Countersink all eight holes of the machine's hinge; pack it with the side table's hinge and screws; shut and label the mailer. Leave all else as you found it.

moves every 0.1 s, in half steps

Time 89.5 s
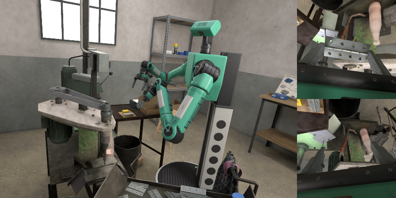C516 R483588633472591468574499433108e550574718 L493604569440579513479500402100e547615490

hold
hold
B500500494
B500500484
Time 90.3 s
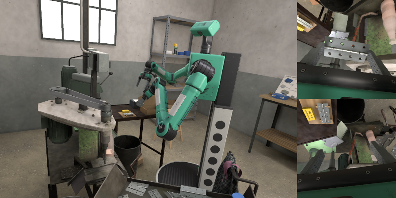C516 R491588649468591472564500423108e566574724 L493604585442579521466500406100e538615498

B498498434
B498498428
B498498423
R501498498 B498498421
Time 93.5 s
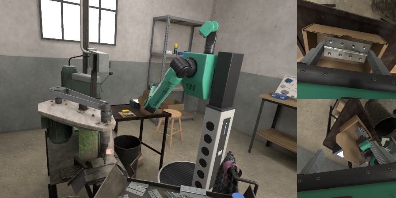C516 R567588712458591500500500400108e676574719 L521648690497600504413500450100e515611596

L504568506490500493500
L503548504495500496500
L500536500
L501526498500500500500
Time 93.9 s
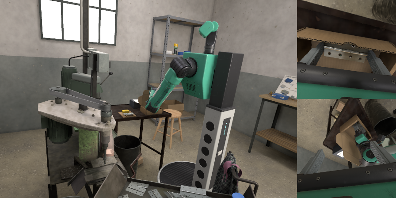C516 R568588711458591500500500400108e676574719 L521658691500600500413500451100e518611598

hold
L501502498
hold
L499498497
L499498497
L499502497
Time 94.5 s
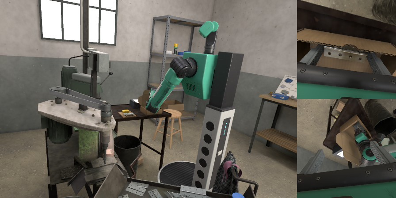C516 R568588711458591500500500400108e676574719 L521660691500600500413500451100e519611598

L499504497
hold
L499504497
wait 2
L499498497500500500500
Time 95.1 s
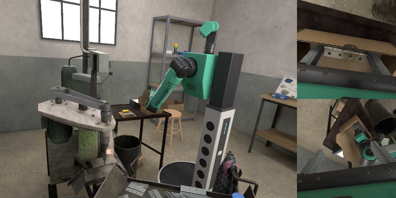C516 R568588711458591500500500400108e676574719 L521660691499600500413500451100e519611598

hold
hold
hold
L501498498500500500510
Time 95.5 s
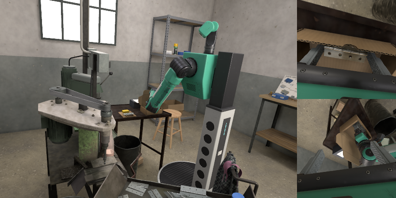C516 R568588711458591500500500400108e676574719 L521660691499600500413500451101e519611598

hold
hold
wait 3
L501472494
L502442490
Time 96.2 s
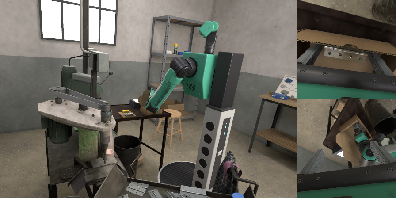C516 R568588711458591500500500400108e676574719 L521660691500600500413499451110e518611598

L495414482504500502500
L485406475509500504500
L464432465518500509500
L443464457526500515500
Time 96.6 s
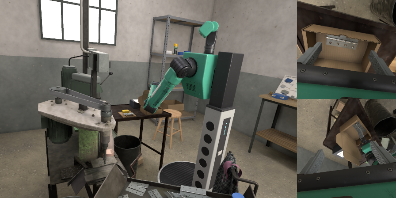C516 R568588711457591499500500400108e676574719 L518641686496600507413500451110e513611593

L429488453530500516500
L425492453532500517500
L420496449530500516500
L412498443530500516500
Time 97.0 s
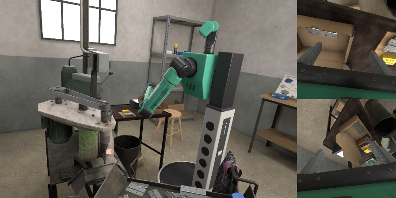C516 R567588711458591500500500400108e676574719 L505639678486595526413500451110e505613572

L399504437528500516500e459486381
L392508433523500513500
L389514431516500508500
L398516436511500505500
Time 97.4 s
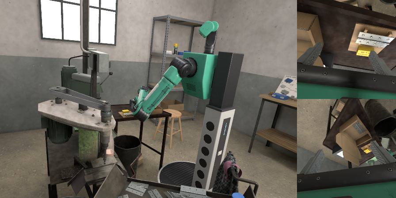C516 R567588711458591500500500400108e676574719 L484641665477587542413500451110e498609548

L415516446507500503500
L439512460
L466506477502500501500
hold
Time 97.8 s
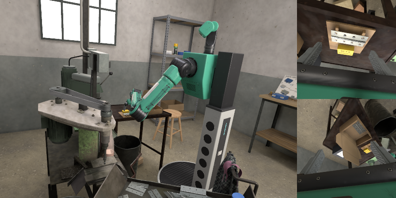C516 R567588711458591500500500400108e676574719 L467644654475585547413501452110e494605537

hold
hold
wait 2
L503500499
hold
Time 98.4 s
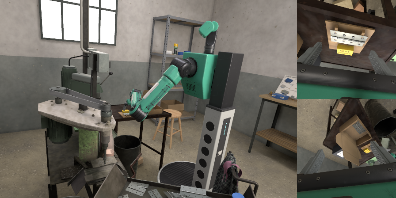C516 R567588711458591500500500400108e676574719 L467644654475585547413501452110e494605537

hold
hold
L493518510499498502500
L485538522
L484544524
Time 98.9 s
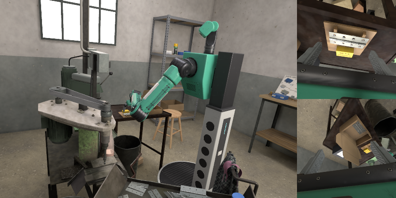C516 R567588711458591500500500400108e676574719 L466648657474585546413500451110e495606540

L487536518501500503500
L492532512
L495526506
L498512504
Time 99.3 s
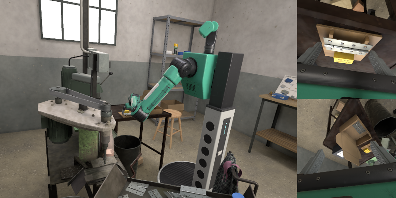C516 R567588711458591500500500400108e676574719 L464655660473585546413499451110e497608543

hold
L500498500
L501498498500500500484
L501498498
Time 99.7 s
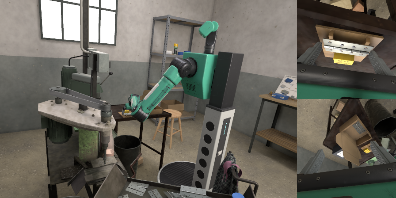C516 R567588711458591500500500400108e676574719 L463656660473585546413499451101e497608544

hold
hold
hold
L501498498500500500493
L501498498500500500504
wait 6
L498498499
hold
hold
hold
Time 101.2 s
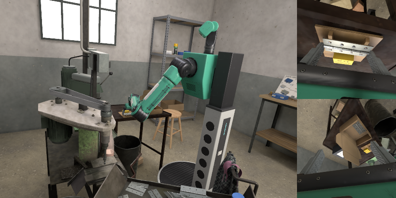C516 R567588711458591500500500400108e676574719 L463656660473585546413499451100e497608544

L504474497
L508450497
L526438510
L548442529498500499500
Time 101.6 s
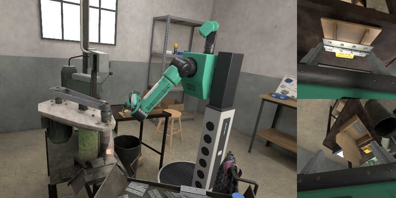C516 R567588711458591500500500400108e676574719 L464650660473585546413499451100e495607544

L571444551
L583450562498500499500
L593464571e524518585
L596480572498498499500
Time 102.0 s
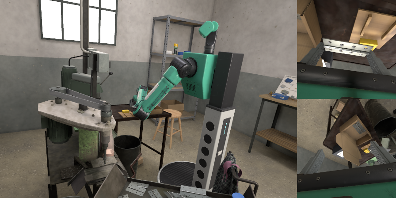C516 R567588711458591500500500400108e676574719 L482639673474585545413499451100e499611558

L599494571499500497500
L597500571499500497500
L593504569
L589504564
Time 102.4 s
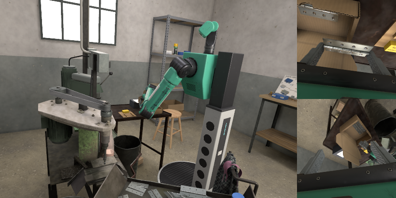C516 R567588711458591500500500400108e676574719 L502639689474586544413500450100e509615575

L573502552
L553500538
L529500518
hold
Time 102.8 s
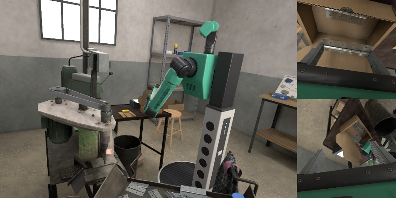C516 R568588711458591500500500400108e676574719 L514640698474586544413499450100e516616585

hold
L499498497
L500502500
L504518511502500501500
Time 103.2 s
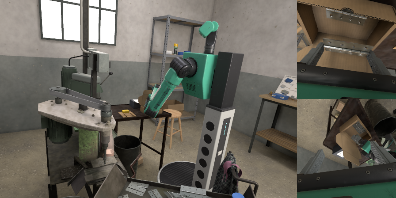C516 R567588711458591500500500400108e676574719 L514640698474586544413500450100e516616585

L506538520504500502500
L504556524505500503500e509502509
L499562520
L494556513
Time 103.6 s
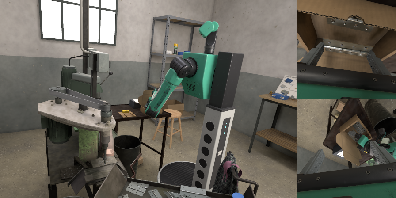C516 R568588711458591500500500400108e676574719 L514649702473585546413499450100e518616586

L496544509
L498530504
L499522502
L498512499
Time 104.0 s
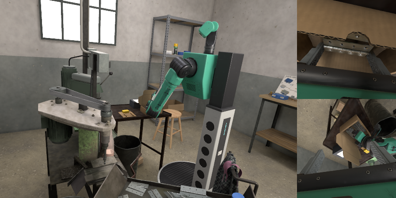C516 R568588711458591500500500400108e676574719 L513658704473585546413500450100e520617587

hold
hold
L499500497500500500510
hold
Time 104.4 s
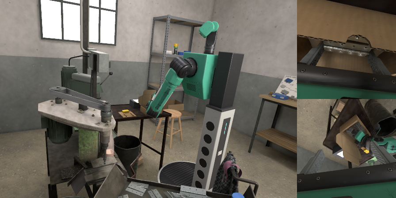C516 R568588711458591500500500400108e676574719 L513659704473585546413499450108e520617587

hold
hold
L499500497501500498500
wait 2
L502470490
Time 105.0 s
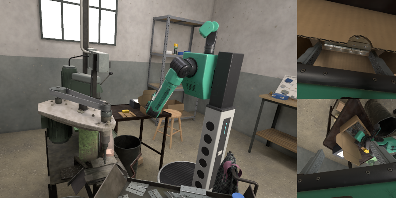C516 R568588711458591500500500400108e676574719 L513659704473585546413499450109e520617587

L508436479
L505408467
L493400455498500499497e469492481
L454428438496500498500e450488465
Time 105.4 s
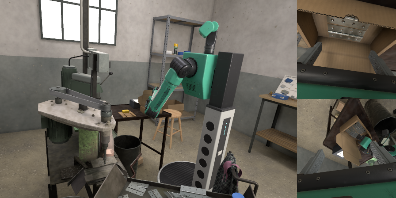C516 R567588711458591500500500400108e676574719 L515645699473585546413500450110e516616583

L415464428495500497494
L388490423493500497500
L381496428495498496497
L377504437
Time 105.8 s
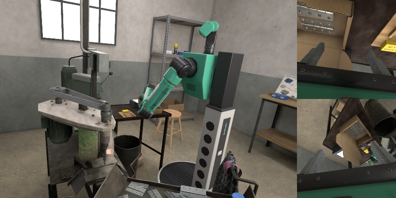C516 R567588711458591500500500400108e676574719 L494638683475587542413500450099e504613570

L374512444502496501497
L376516454503494504500
L381518461505494504500
L401514471505494504500
